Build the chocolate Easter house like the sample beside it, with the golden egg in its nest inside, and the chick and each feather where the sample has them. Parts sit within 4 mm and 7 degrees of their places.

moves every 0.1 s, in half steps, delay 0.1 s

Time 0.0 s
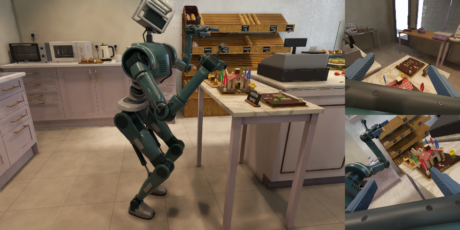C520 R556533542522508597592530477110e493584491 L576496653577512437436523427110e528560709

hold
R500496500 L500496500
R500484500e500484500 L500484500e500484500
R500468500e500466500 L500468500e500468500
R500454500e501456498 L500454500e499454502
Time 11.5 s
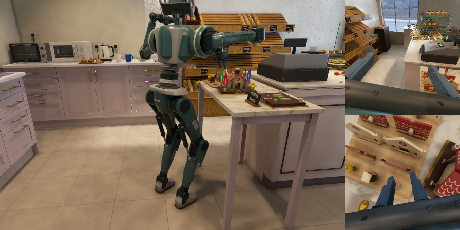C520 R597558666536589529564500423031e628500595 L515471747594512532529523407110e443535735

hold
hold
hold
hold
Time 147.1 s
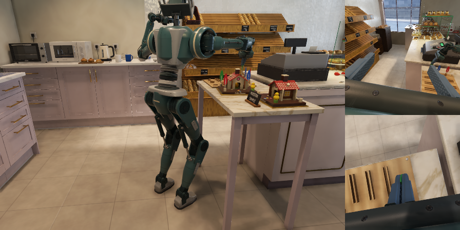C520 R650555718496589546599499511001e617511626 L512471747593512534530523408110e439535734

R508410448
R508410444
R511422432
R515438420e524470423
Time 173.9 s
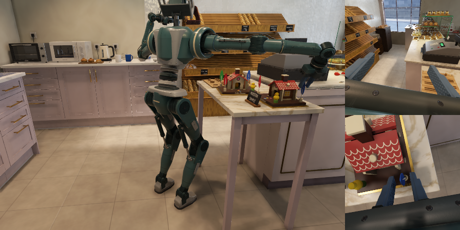C520 R678566538494588546599500513030e609512533 L512471747593512534530523408110e439535734

R495442487503504499500
R489440486505512498540
R476438486510522498500
R465436490513530497500e430494439 Le501500498
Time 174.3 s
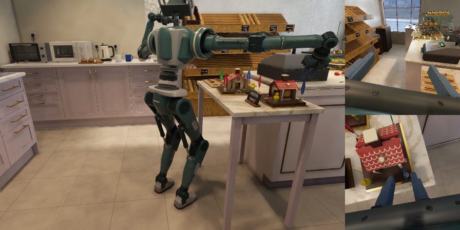C520 R676553536498587549600498506037e607510531 L512471747593512534530523408110e439535734

R461434488513532497500
R461436490514534498500
R460436487513534497500
R461434488513532495500
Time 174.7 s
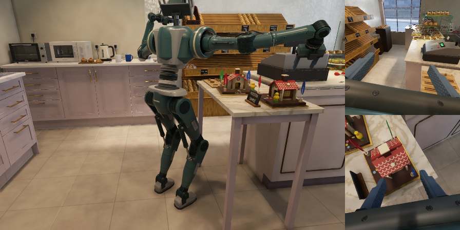C520 R668539533514582556598497481070e591509518 L512471747593512534530523408110e439535734

R462434486515532496500
R462436486514534498500
R462444486513534497500e437510483
R464454487513532497500
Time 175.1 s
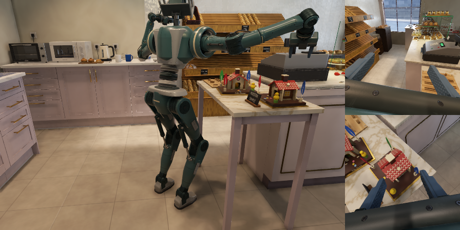C520 R660525530531576558590497456070e575510511 L512471747593512534530523408110e439535734

R469474487513526497500
R476492490510520498500
R484502492505514498500
R491504496503508499500
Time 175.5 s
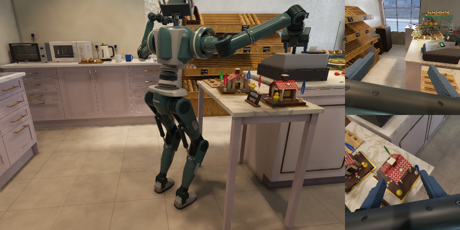C520 R653520527543570556580499440070e563512509 L512471747593512534530523408110e439535734

R496504498502504501500
hold
R500500500
hold
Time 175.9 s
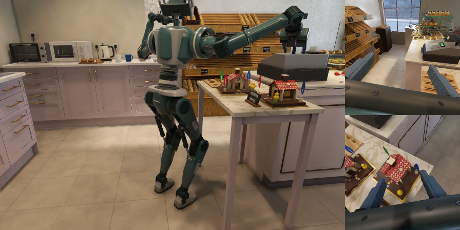C520 R653521527545570556578500438070e560513508 L512471747593512534530523408110e439535734

hold
hold
hold
hold
